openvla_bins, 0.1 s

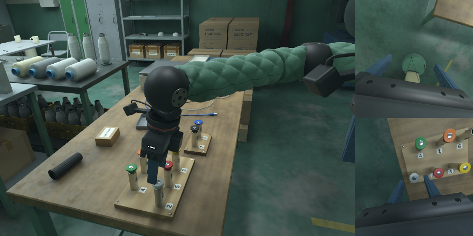R -48 122 571, -13 86 50, 28 -45 85, 51. L 234 79 302, 3 89 46, 29 -45 85, 110. Camera 497, -3 -89 -46

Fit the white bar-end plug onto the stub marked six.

128 130 129 128 128 128 101 128 128 128 128 128 128 255
